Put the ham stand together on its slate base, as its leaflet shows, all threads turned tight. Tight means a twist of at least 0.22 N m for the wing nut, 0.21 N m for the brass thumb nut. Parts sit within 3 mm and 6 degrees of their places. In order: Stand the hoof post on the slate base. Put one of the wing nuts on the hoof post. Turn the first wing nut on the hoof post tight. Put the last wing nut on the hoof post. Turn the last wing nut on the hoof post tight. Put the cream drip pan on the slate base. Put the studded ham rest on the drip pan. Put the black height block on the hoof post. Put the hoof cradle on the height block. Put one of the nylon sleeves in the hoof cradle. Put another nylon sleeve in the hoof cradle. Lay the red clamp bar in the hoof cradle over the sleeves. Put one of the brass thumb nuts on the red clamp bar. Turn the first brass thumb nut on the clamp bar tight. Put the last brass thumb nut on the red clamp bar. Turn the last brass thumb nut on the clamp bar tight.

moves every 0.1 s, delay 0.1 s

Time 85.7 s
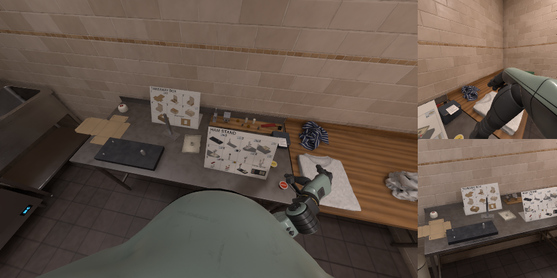C553 R608650313514568572594468512115t519487648i527625649m505626650r484626645e502667243 E506553

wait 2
Ri501500500m501500500r500488501
Ri502500500m502500500r500451492
Ri503500500m502500500r502430465
Rm502500500r503439438
Rr504471444
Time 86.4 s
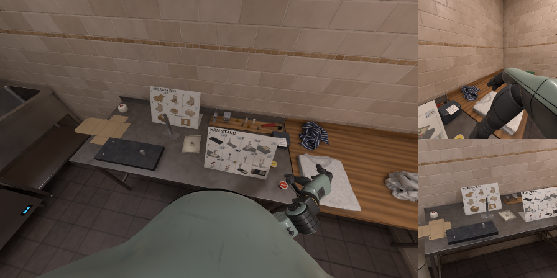C553 R608650313514568572594468512115t519487648i529625649m507626650r483577636e502667243 E506553

hold
hold
hold
R500497500r500500499
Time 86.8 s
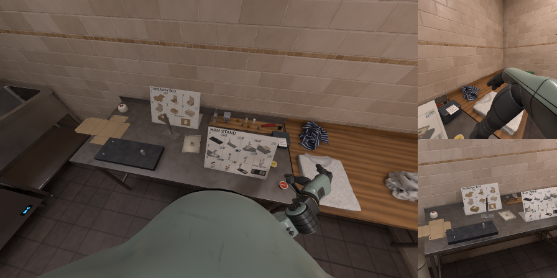C553 R608650313514568572594468512115t519487647i530625649m508626650r487548581e502667243 E506553

R500490500e500491500
R500482500e500482500
R500477500e501478500
R500475500e502479501
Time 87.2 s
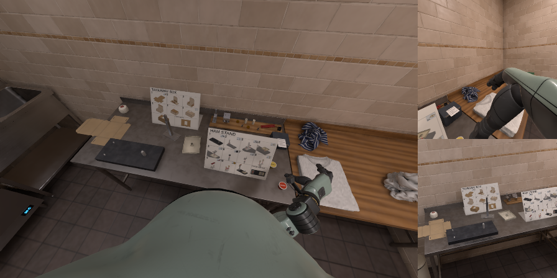C553 R608649313514568572594468512115t519487647i530625649m508626650r487548580e502667243 E506553

R500477500e501479500
R500482500e499479500
R500489500e496482499
hold
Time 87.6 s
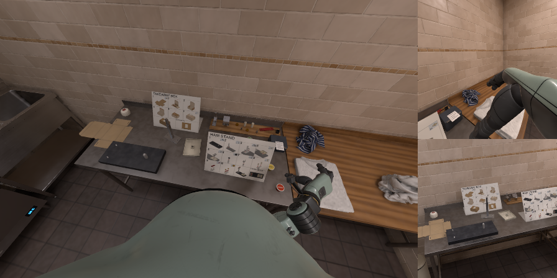C553 R608649313514568572594468512115t519487647i530625649m508626650r487548580e502667243 E506553

hold
hold
hold
R500499500
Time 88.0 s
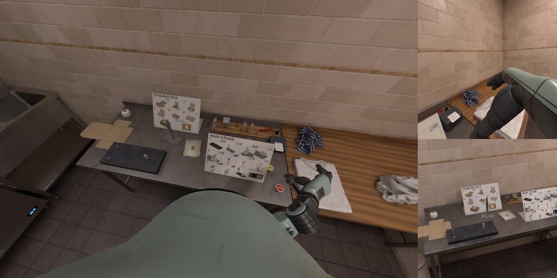C553 R608650313514568572594468512115t519487647i530625649m508626650r487548580e502667243 E506553

B502500502
B508500508
B517500518
B528501529
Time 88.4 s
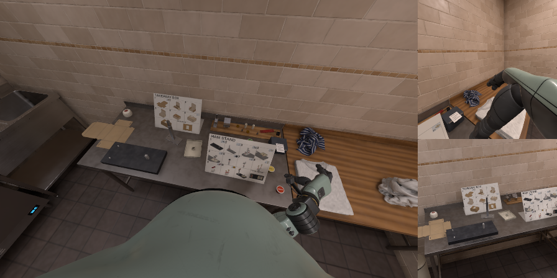C553 R608650314514568572594468512115t519487647i530625649m508626650r487548580e502667244 E506553

R499501505 B537501538
R499501506 B545502545
B551502552
B555503555
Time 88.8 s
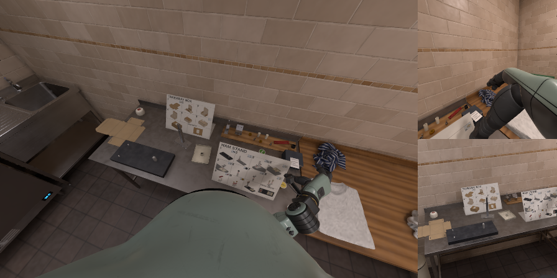C553 R607650314514568572594468512115t519487647i530625649m508626650r487548580e501667240 E506553

B557503558
B557503558
R499500501 B556503556
B553503553
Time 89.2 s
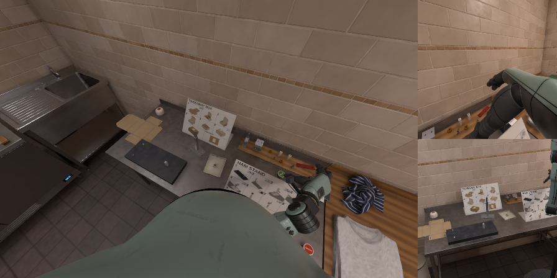C553 R607650313514568572594468512115t519487647i530625649m508626650r487548580e501667240 E506553

B547502548
B540502540
B531501532
R500499496 B522501521
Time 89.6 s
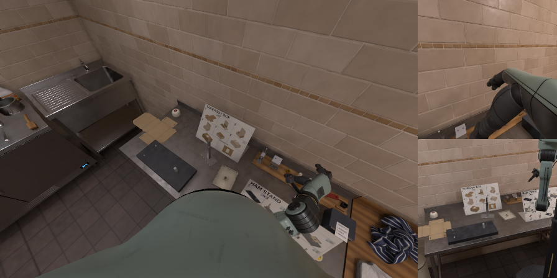C554 R607650313514569571594468512115t519487647i530625649m508626650r487548580e502667240 E506553

B512501511
R501499496 B506501499
B510500485
B521500470
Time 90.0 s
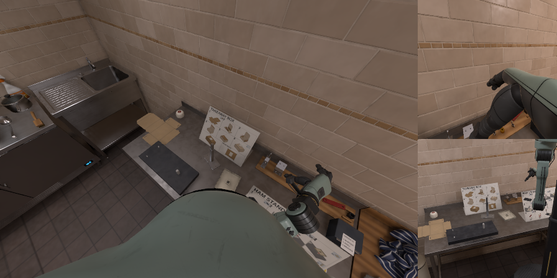C553 R608650313514568572594468512115t519487647i530625649m508626650r487548580e502667243 E506553

B530499458
B534499450
B533499450
R501500498 B529499457
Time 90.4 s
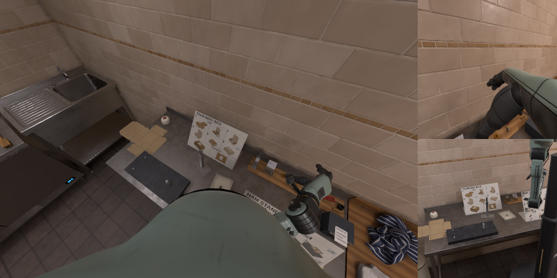C554 R608650313514569572594468512115t519487647i530625649m508626650r487548580e501667240 E506553

B521500468
B510500484
R498499499
hold
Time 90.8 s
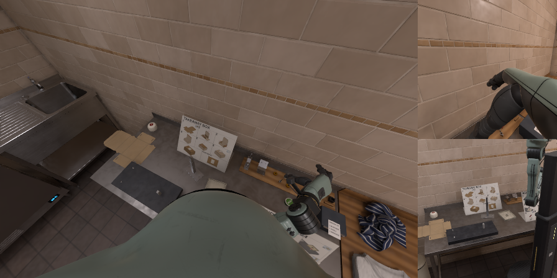C553 R608650313514568572594468512115t519487647i530625649m508626650r487548580e501667243 E506553

hold
hold
hold
hold
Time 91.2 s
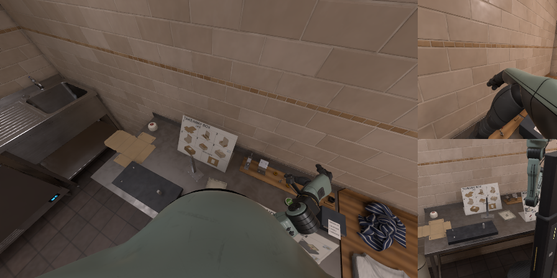C553 R608650313514568572594468512115t519487647i530625649m508626650r487548580e502667243 E506553

R500499500
hold
hold
R494502505498497499500t500501500i500497501m500499500
